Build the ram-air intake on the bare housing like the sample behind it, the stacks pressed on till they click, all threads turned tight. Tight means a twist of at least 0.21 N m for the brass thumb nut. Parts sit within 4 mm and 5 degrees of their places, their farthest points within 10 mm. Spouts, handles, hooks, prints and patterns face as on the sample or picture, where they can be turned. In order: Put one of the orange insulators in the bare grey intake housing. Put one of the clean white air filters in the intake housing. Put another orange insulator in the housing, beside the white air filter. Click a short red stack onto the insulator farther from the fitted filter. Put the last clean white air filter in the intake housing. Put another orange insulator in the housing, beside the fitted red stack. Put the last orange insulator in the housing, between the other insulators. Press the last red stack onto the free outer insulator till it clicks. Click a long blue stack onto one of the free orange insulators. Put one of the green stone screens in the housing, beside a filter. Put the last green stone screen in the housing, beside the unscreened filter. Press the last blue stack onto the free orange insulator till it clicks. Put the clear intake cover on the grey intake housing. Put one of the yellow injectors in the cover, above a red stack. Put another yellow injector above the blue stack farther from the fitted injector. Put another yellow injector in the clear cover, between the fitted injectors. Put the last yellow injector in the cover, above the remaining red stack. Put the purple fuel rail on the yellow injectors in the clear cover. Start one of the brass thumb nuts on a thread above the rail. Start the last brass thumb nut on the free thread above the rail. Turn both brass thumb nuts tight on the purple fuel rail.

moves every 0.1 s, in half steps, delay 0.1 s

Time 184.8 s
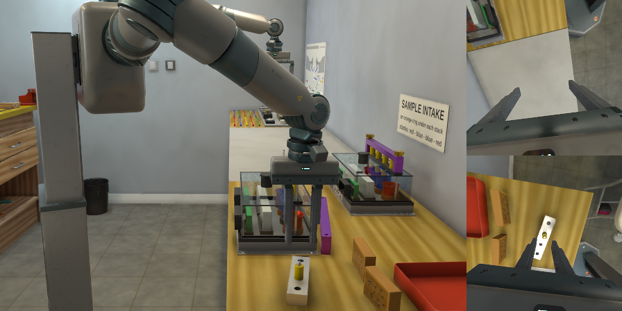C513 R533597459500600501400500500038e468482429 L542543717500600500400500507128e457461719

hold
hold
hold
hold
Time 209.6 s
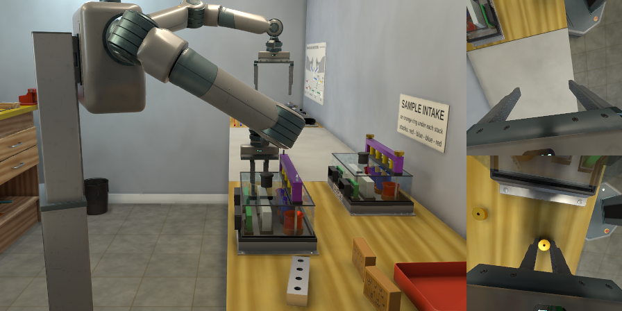C513 R522621618500600499400500500028e529547533 L542543717500600500400500507128e456461719

R501452494500498500500
R505408485500496500500
R510372472501494502500
R519348452500490500500
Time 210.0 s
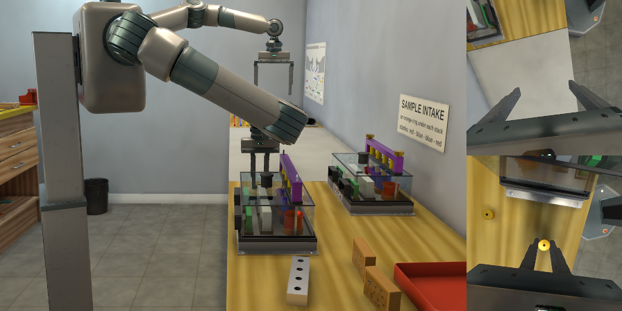C513 R522612617501600500400501499028e530544533 L542543718500600500400500507128e456461719

R529338434500484500500
R538342414498480501500
R545350400498476501500
R548360390498474501500
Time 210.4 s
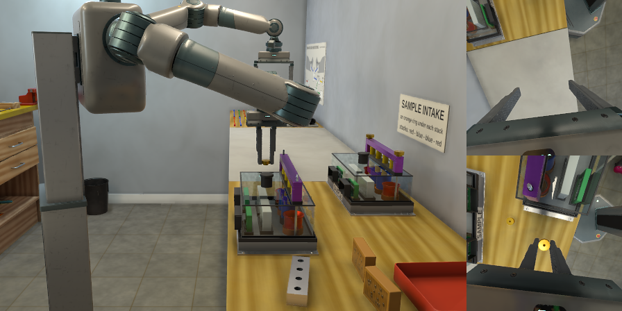C513 R528585604501600500401501489028e537527520 L542543717500600500400500507128e456461719

R549372388498474501500
R541406405498478501500
R531442426498482501500
R517476456
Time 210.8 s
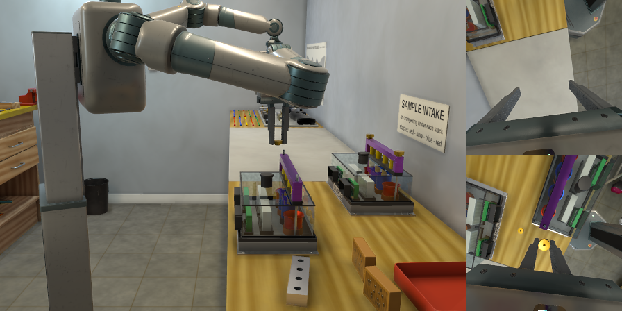C513 R535569590500600500403500478028e538517508 L542543717500600500400500507128e456461719

R509496477
R502506492
R499510498
hold
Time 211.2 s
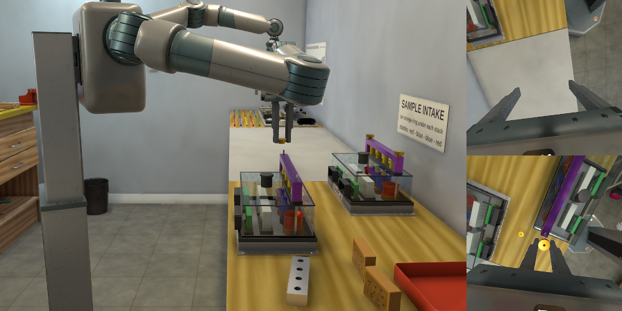C513 R537568586500600499403500474028e537515503 L542543717500600500400500507128e457461719

hold
hold
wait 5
R500500488
R503502479
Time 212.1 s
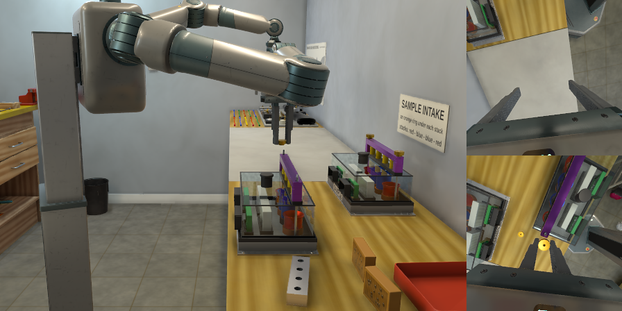C513 R537569586500600499403500474028e537516503 L542543717500600500400500507128e456461719

R505504471
R503506472
R503508479
R501512490
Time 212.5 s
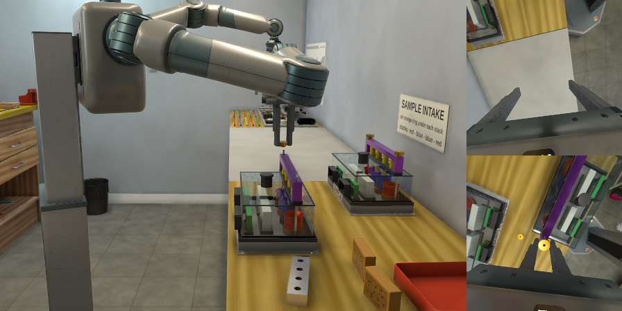C513 R537570583500600499403500474028e536516499 L542543717500600500400500507128e456461719

R500514496
R499516498
R497518499
R497518499
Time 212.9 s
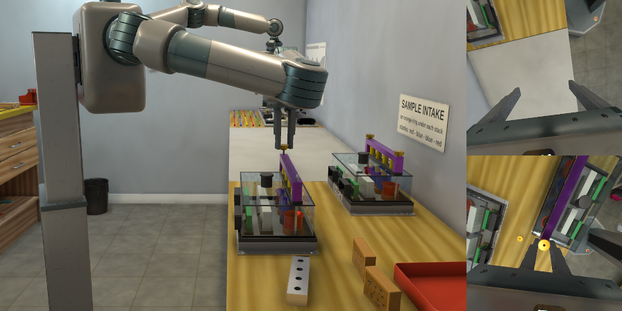C513 R538573581500600499403500474028e535517498 L542543717500600500400500507128e457461719

R497514499
hold
hold
hold
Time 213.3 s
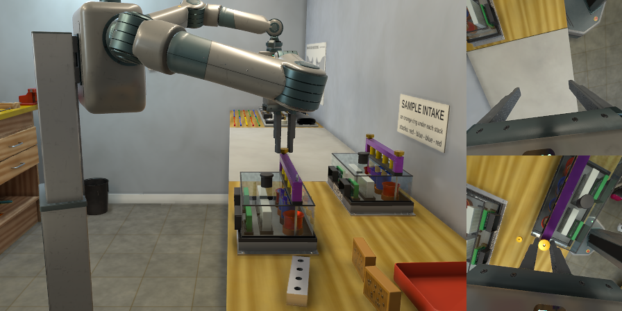C513 R538575581500600499403500474028e535518497 L542543717500600500400500507128e457461719

R497500499501546497500e501500502
R497500499501594497500
R497500499501630497500
R497500499502646499500
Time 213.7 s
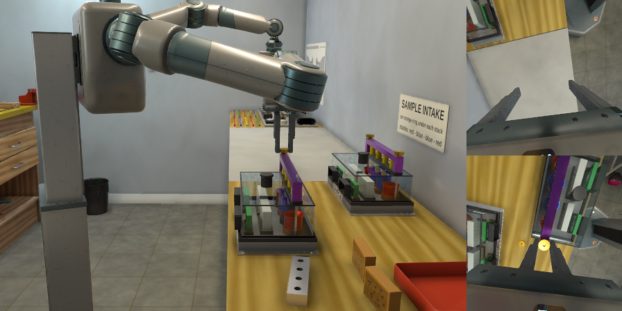C513 R538575581500600499400500502028e535518497 L542543717500600500400500507128e457461719

R497500499502650499500
R497500499501654497500
R497500499501654497500
R497500499501654497500
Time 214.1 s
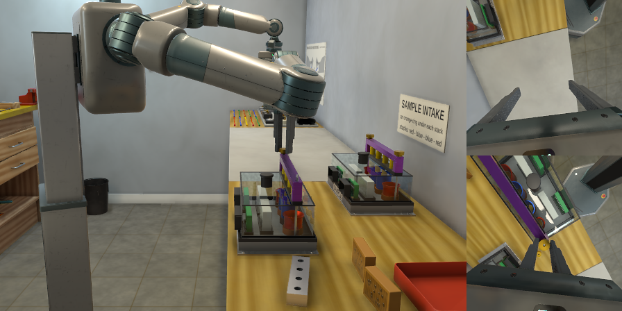C513 R538575581500600500433500574028e534522498 L542543717500600500400500507128e457461719

R497502499499654498500e497518507
R497502499500654500500
R499502498500628500500
R499500498500584500500
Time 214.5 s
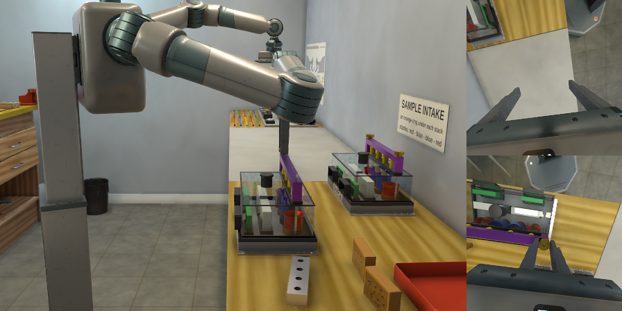C513 R538575582500600500510500599028e533525499 L542543717500600500400500507128e457461719

hold
hold
hold
hold
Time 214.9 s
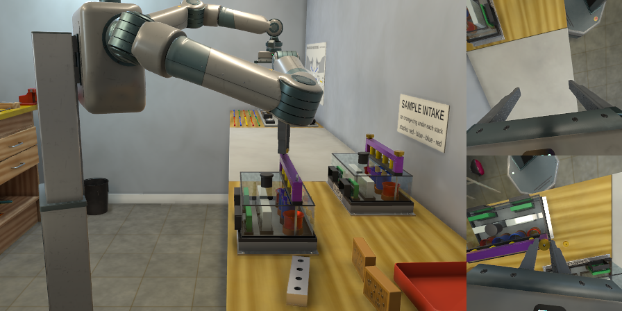C513 R538575582500600500536500593028e533526499 L542543717500600500400500507128e457461719

hold
R499502498500500500513
hold
R497500499
hold
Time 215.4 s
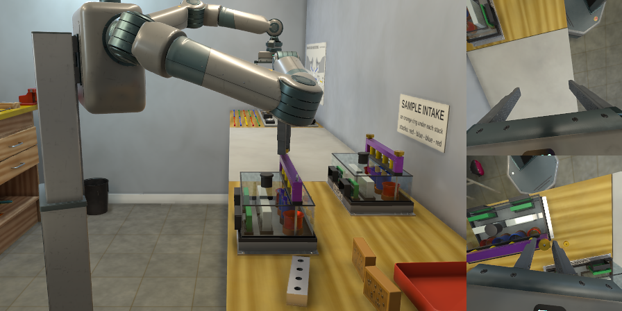C513 R538576581500600500536500593041e533526499 L542543717500600500400500507128e457461719

hold
hold
hold
R497480499500500500508e508480502
R502462499500496500500e514456500
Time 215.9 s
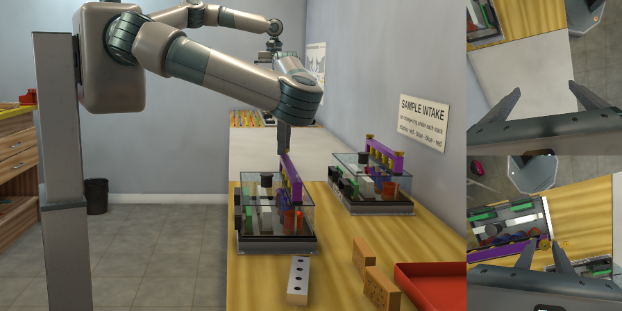C513 R538575581500600500536500593041e533526499 L542543717500600500400500507128e457461719

R512438497500482500500e522422498
R528430496500464500500e523400492
R546458494500440500500e517416494
R560498497500420500500e509450496
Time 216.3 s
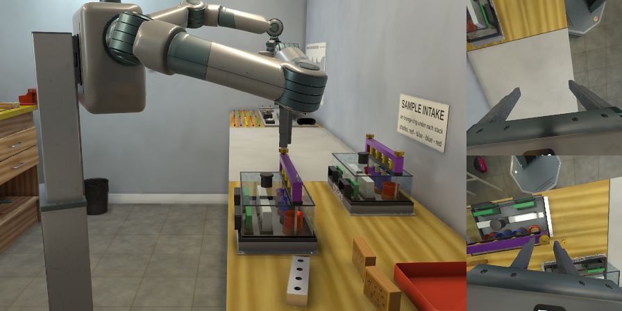C513 R539568581500600499528500596049e536517498 L542543717500600500400500507128e456461719

R565540501500406500500e504488507
R564562507500400500500
R558574513500398500500
R552580519502398499500
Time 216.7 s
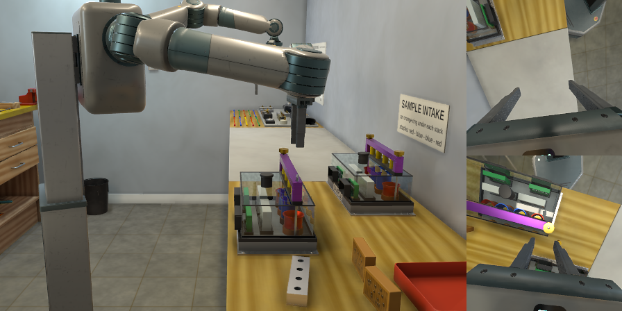C513 R549571581500600499482500598049e537511498 L542543717500600500400500507128e456461719

R546582527501398497500
R539584534501396497500
R531584542501396497500
R526584548500396500500
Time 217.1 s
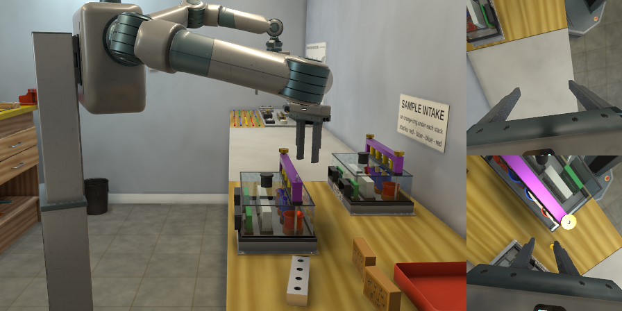C513 R558584585500600500432500574049e537516502 L542543717500600500400500507128e456461719

R520586554502398499500
R513586561502398499500
R506586565501400497500
R500584567501406497500
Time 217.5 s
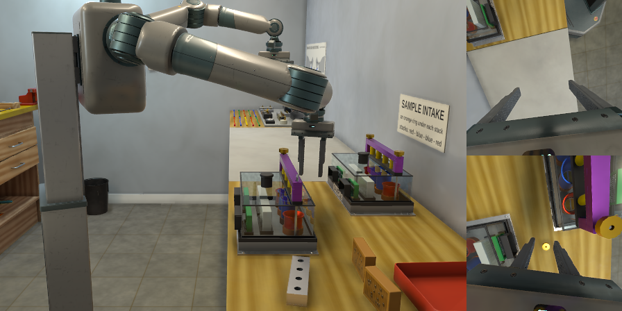C513 R562598593499600500403499526049e538521512 L542543717500600500400500507128e456461719

R496572557501424497500
R497556543501446497500
R496534524502468499500
hold
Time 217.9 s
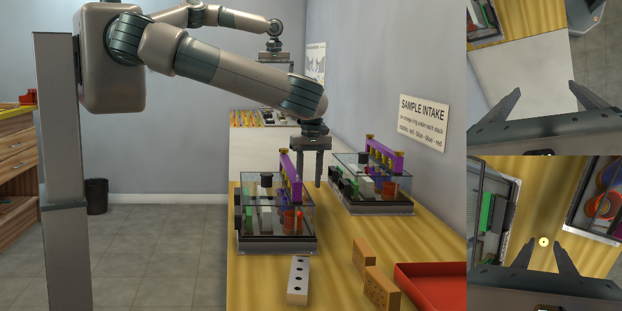C513 R562610603500600500402500481049e538527522 L542543717500600500400500507128e456461719

hold
hold
hold
hold
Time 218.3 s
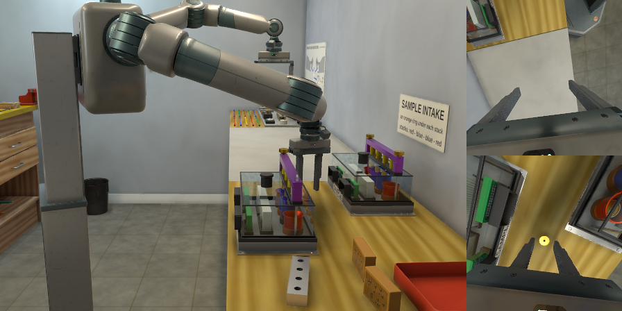C513 R562613604500600500403500474049e537528524 L542543717500600500400500507128e456461719

R497514499
R497530499
R497542499
R499544498
R499532498
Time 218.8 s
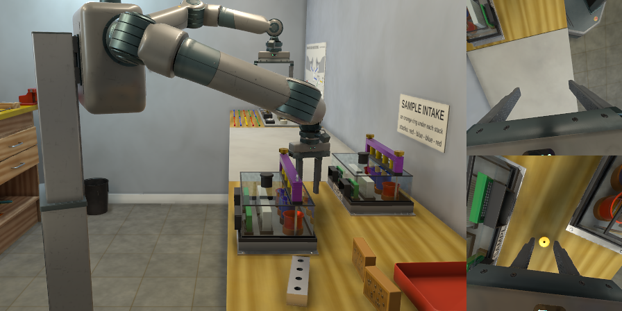C513 R562617605500600500403500474049e537530524 L542543717500600500400500507128e456461719

hold
hold
hold
hold
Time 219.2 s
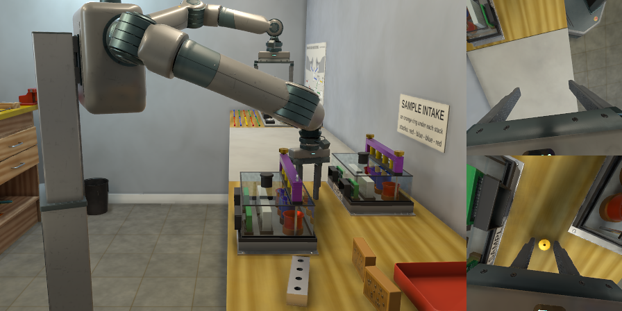C513 R562621604500600500403500474049e536532525 L542543717500600500400500507128e456461719

R499498498499500498460
R499498498499500498460
R497498499500500500460
hold
hold
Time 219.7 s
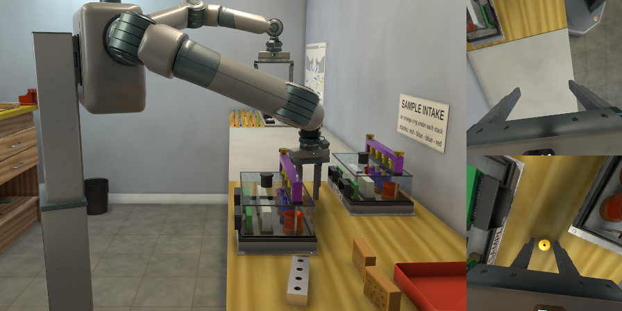C513 R562621604500600500403500474049e536532525 L542543717500600500400500507128e456461719

R499498498500500500462
hold
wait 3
R499480498
R498458497500498500500
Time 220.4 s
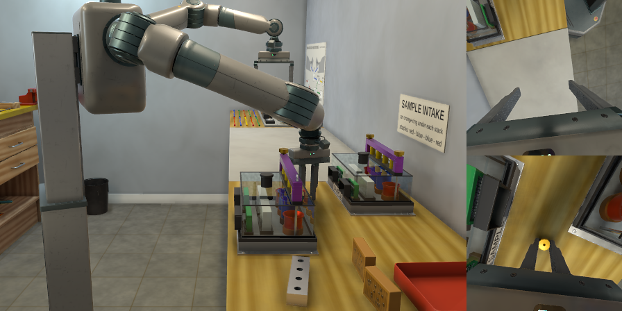C513 R562621604500600500403500474027e536532525 L542543717500600500400500507128e456461719

R496414491500496500500
R490378480500492500500e519436471
R485354462500484500500e520420449
R480344444500474500500
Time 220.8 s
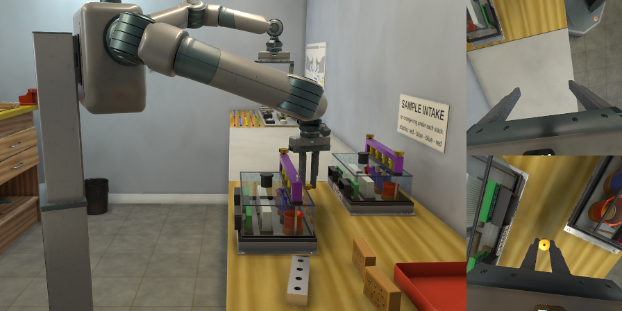C513 R561608603501600500404501472027e538527522 L542543717500600500400500507128e456461719

R474350419498464501500
R467360400498454501500
R461378380498446501500
R457396363498438501500
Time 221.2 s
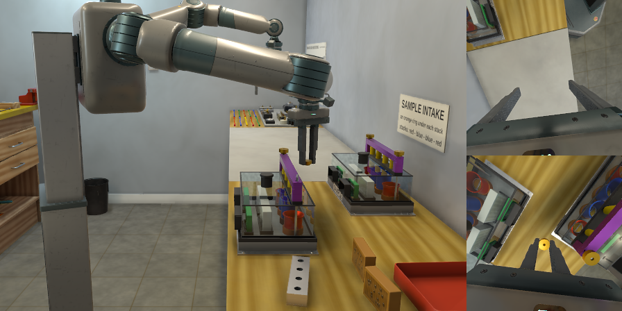C513 R558584591501600501412502453027e539514509 L542543717500600500400500507128e456461719

R454414351498432501500
R451430342497428502500
R447446337497424502500
R448458334497422502500
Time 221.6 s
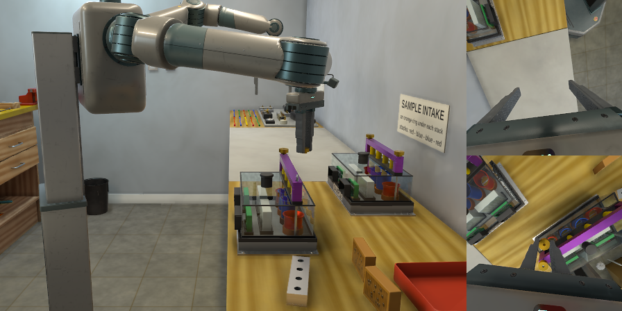C513 R551571567502600500434501425027e533505487 L542543717500600500400500507128e456461719

R447466332499422503500
R446472330499422503500
R446476330498422501500
R446482330498422501500
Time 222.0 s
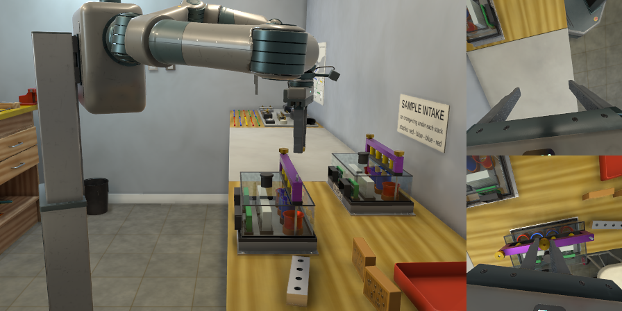C513 R543566541501600501472501404027e518500462 L542543717500600500400500507128e457461719

R447488337498424501500
R451498346498428501500
R461510380497442499500
R472520416497460499500
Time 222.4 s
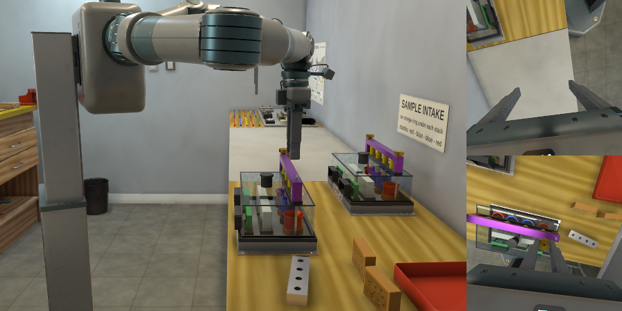C513 R535565515500600500512500401027e496495442 L542543717500600500400500507128e457461719

R484522456
R493518481500490500500
R496514493
R496510498500498500500
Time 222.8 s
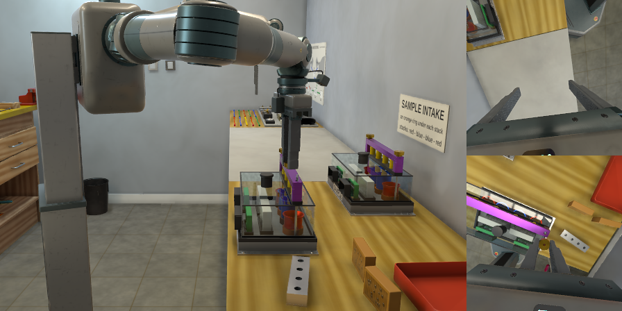C513 R533568507500600500525500403027e486493436 L542543717500600500400500507128e457461719

hold
R496502500
hold
hold
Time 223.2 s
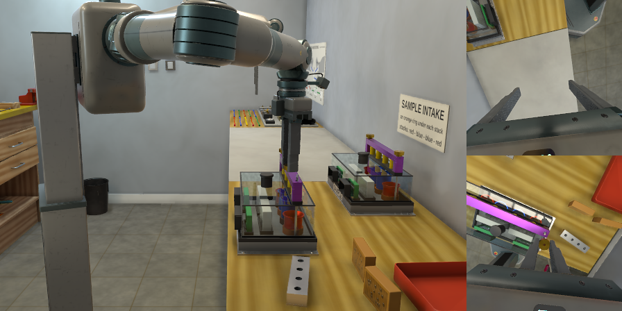C513 R532569507500600500526500403027e485493436 L542543717500600500400500507128e457461719

hold
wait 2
R508498505
R519498507
R526502512
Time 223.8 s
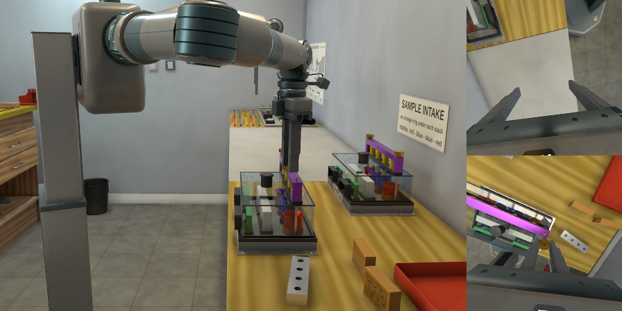C513 R534570507500600500526500403027e486493437 L542543717500600500400500507128e457461719

R526504512
R517508508
R508510505
R501512502
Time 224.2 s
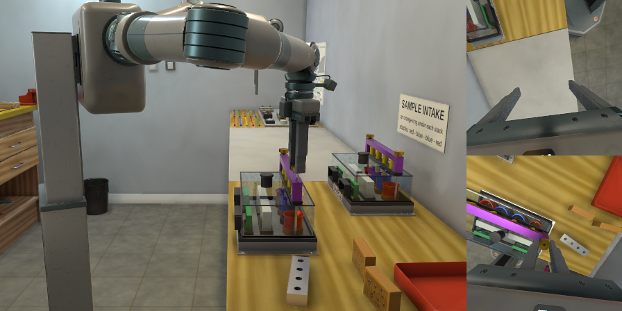C513 R537571508500600500526500403027e489494438 L542543717500600500400500507128e457461719

R498514501
R497518502
R497518502
R498514501
